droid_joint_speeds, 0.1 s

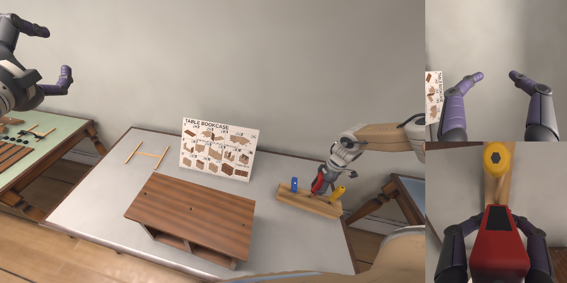R joints 72 64 -122 61 -43 14 -44, 302 -602 163, 0 0 -100, -75 66 0, 34, tips 0 -24 145, 0 27 146. L joints 115 30 -85 130 -85 -61 -3, 511 130 723, 97 -24 -1, 1 1 100, 47, tips 0 32 146, 0 -31 146. Torso joints 728. Base. Head -20 44. Camera 93 -31 822, 67 -25 -70, -34 -94 0

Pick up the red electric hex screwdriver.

[0.53, 0.32, 0.06, 0.42, -0.53, -0.19, -0.11, 0.84, 0.000, 0.000, 0.000, 0.000, 0.000, 0.000, 0.00, 0.00, 0.00, 0.00, 0.01, 0.00, -0.01, 0.63, 0.000, 0.000, 0.000, 0.000, 0.000, 0.000, 0.000, 0.000, 0.000, 0.00, 0.00, 0.00]
